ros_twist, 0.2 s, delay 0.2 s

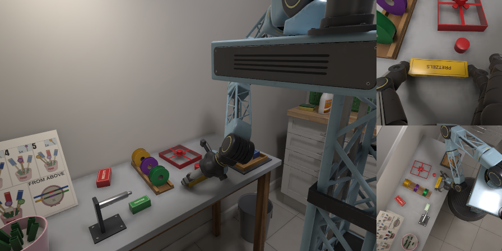R 429 64 33, 72 -1 -69, -1 -100 0, 118, tips 0 -73 176, 30 106 171, 0 69 179, -30 109 169. Camera -184 576 546, 75 -57 -34, -62 -78 -5

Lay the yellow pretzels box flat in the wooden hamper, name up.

twist: {linear: {x: 0.047, y: -0.115, z: 0.106}, angular: {x: 0.00, y: 0.00, z: 0.00}}
gripper: {position: 0.104}
thumb: {thumb_x: 0.000, thumb_y: 0.000, thumb_z: 0.000}
index: {index_x: 0.000, index_y: -0.015, index_z: 0.005}
middle: {middle_x: 0.000, middle_y: 0.000, middle_z: 0.000}
ring: {ring_x: 0.000, ring_y: -0.021, ring_z: 0.015}
